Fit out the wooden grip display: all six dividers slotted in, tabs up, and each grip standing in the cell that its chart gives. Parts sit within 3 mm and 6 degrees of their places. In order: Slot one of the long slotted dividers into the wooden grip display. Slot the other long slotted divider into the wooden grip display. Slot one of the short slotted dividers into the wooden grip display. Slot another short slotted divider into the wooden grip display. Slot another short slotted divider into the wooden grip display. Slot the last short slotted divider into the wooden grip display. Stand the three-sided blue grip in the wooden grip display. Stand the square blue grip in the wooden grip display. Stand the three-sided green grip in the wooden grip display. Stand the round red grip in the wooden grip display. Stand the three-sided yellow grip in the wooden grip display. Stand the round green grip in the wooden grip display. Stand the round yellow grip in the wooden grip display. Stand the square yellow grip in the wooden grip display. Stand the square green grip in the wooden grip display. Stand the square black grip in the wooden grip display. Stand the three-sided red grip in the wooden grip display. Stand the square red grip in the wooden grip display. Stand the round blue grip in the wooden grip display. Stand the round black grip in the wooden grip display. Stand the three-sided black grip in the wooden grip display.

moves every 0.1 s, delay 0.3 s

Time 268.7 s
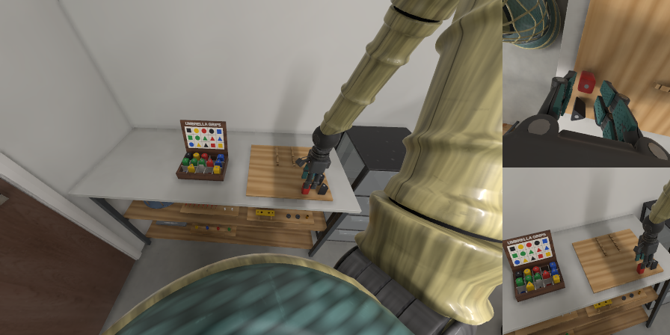C545 R558640367500600500507500600044e568469329 E476546

R500513500
R500512499
R499508500
R499504500
hold
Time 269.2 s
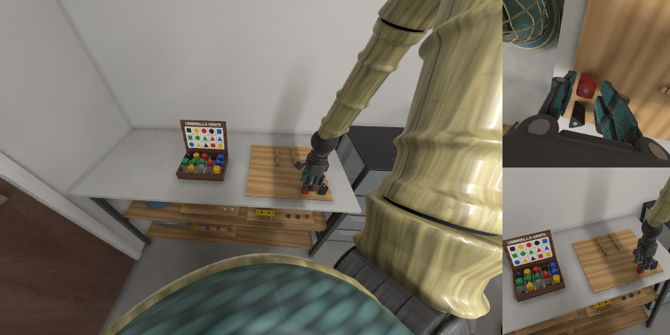C545 R558645367500600500507500600044e566472334 E476546

hold
R500499499500500500460
R500500499500500500460
R500500500500500500460
R500500500500500500470
hold
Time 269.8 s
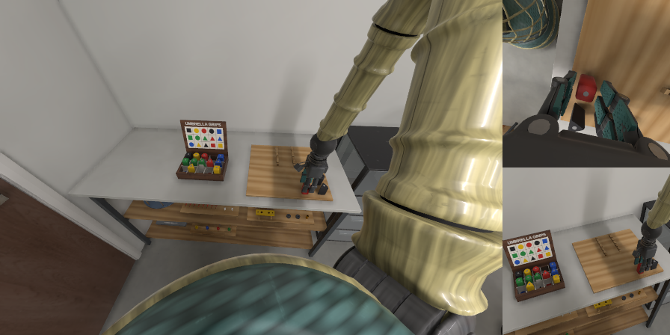C545 R558647367500600500507500600043e565473336 E476546

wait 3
R499497500
R499494500
R499486500
R497478500
R489470502e503482473
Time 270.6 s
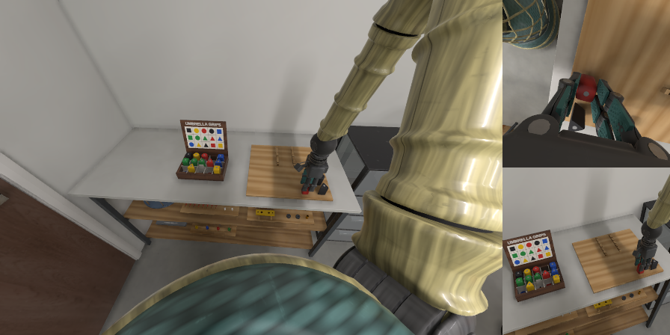C545 R558646367500600500507500600030e566473336 E476546

R478466504e497481472
R463470508e486485480
R452479511e476491491
R446489513500500500500e469497502
R444495514e467501508
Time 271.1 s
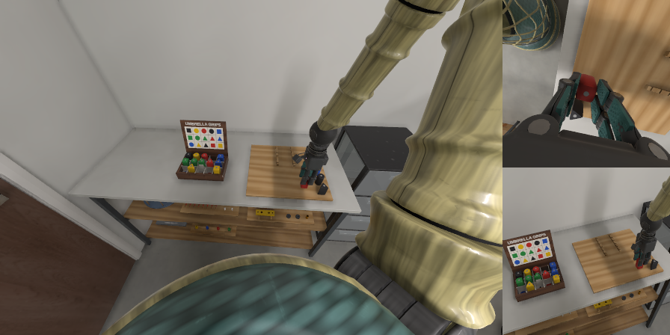C545 R553634368500600500507500600030e566465324 E476546

R444498514e466504510
R443500513e466505510
R443500513e467506510
R442500514501500501500e466507510
R443500514
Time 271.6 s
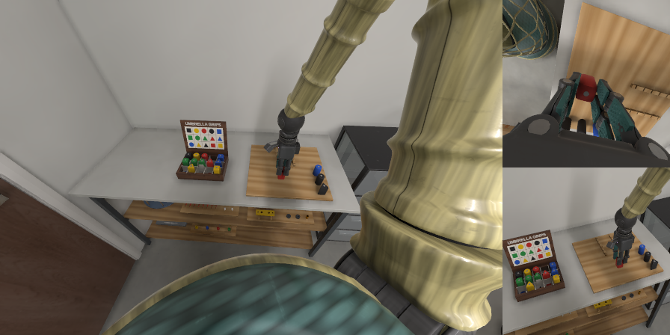C545 R526628374501600500507500600030e548463324 E476546

R443501513
R443500513
R443500513e469511507
R443500514e470513508
R444500514e468513507
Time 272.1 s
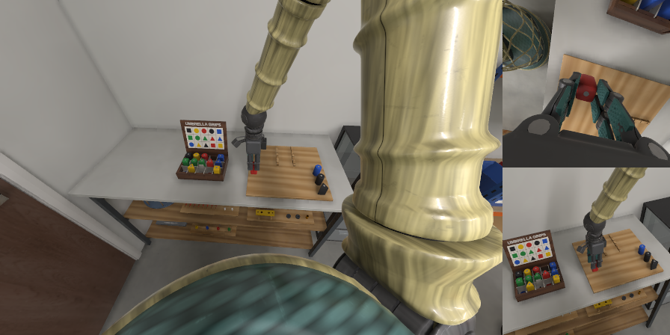C545 R496628382501600501507499600030e528467329 E476546

R444500513501500501500e468514506
R445500513
R449501512
R454502511
R464503509
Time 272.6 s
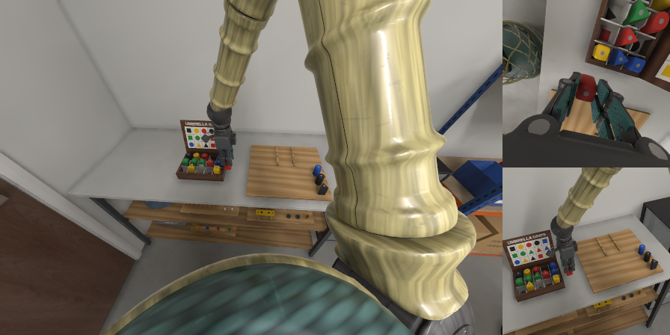C545 R466628388501600501507499600030e510474332 E476546

R475505506
R486506503
R494507502
R498505501
R500503500
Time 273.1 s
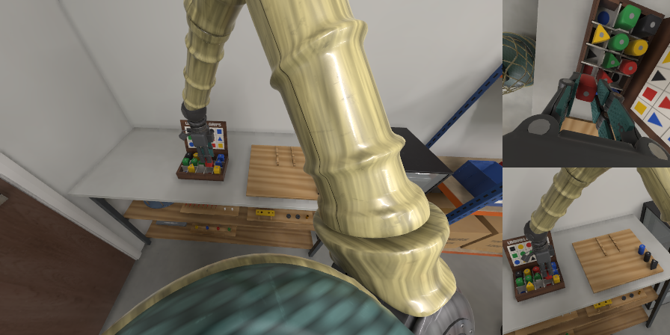C545 R444629394501600501507499600030e496481334 E476546

hold
R500501500
R500500500
hold
hold
